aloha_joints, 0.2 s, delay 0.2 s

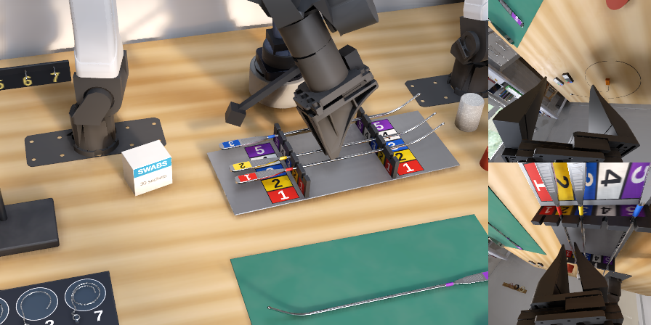R joints 73 0 127 24 99 -27, 201 7 44, 29 42 -86, -94 -6 -34, 16. L joints -8 -24 131 42 86 34, 319 299 106, 52 0 -86, -56 75 -34, 75. Camera 978 -342 785, -71 21 -67, 26 97 3
[-0.141, -0.423, 2.287, 0.738, 1.495, 0.595, 1.00, 1.278, -0.007, 2.215, 0.418, 1.728, -0.470, 0.22]

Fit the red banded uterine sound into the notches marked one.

[-0.141, -0.423, 2.287, 0.738, 1.496, 0.595, 1.00, 1.255, 0.033, 2.242, 0.348, 1.716, -0.489, 0.22]
